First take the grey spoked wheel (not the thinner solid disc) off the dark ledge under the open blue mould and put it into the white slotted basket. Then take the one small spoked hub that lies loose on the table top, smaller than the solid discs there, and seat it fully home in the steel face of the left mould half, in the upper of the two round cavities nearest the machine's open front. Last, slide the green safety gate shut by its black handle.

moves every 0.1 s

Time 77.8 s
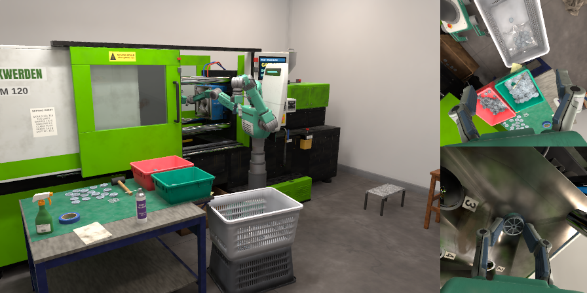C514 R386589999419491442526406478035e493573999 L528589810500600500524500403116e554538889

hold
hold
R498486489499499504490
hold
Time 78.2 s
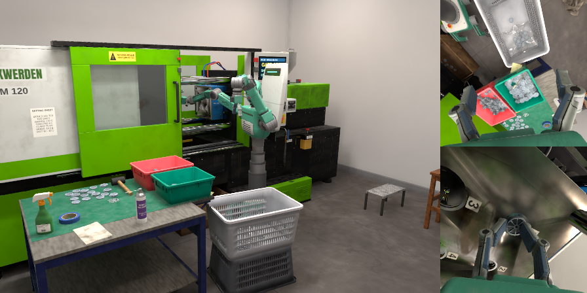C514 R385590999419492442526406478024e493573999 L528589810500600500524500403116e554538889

R499483488499499505492
hold
hold
R504495496501500500500
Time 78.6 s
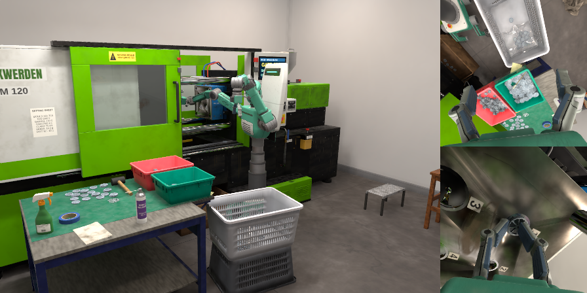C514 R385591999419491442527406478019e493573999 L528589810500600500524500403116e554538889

hold
R503494495500500501500
hold
hold
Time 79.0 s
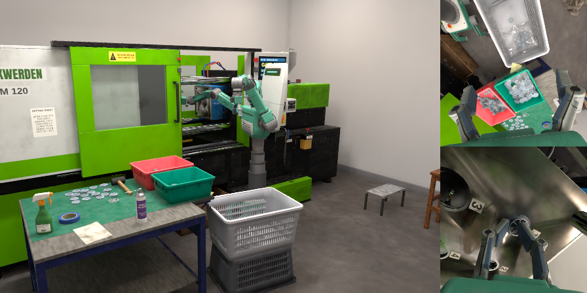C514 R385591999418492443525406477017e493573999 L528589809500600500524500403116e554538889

R501488492
R499484489501499501500
R499486490502500499500
R499489491503500498500
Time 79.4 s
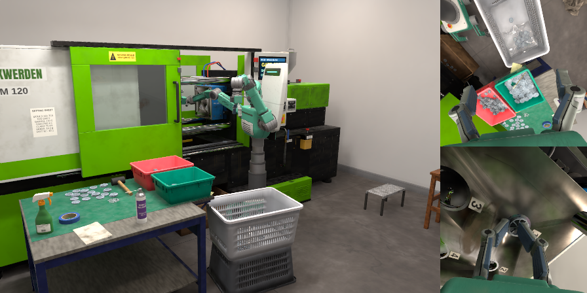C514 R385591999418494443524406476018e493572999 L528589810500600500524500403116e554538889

R498492492503501498500
R497494492502501498500
R496496492502501498496
R496497492503501497508
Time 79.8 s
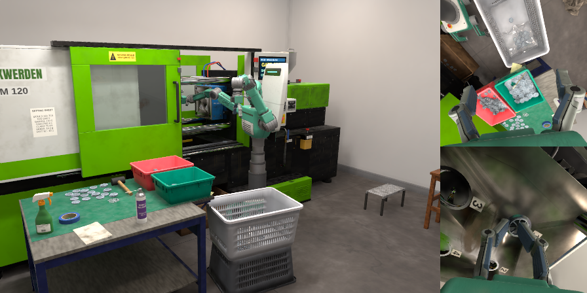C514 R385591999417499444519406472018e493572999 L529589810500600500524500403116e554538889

R495497491503501497500
R494498491503501497500
R493498490
hold
